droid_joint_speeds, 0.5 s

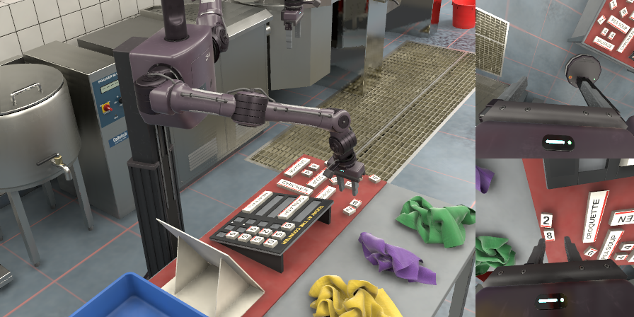R joints 90 4 -117 52 -54 19 74, 625 -8 83, 9 20 -98, -95 32 -2, 38. L joints 20 141 -15 115 -77 48 105, 311 460 403, 0 0 -100, 0 -100 0, 110. Torso joints 787. Base. Camera 852 -1497 1145, -32 78 -53, 94 35 -6

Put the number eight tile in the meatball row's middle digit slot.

[-0.24, -0.34, -0.16, -0.71, 0.13, 0.34, -0.17, 0.65, 0.00, 0.00, 0.00, 0.01, 0.00, 0.00, 0.00, 0.00, 0.000, 0.000, 0.000, 0.000]
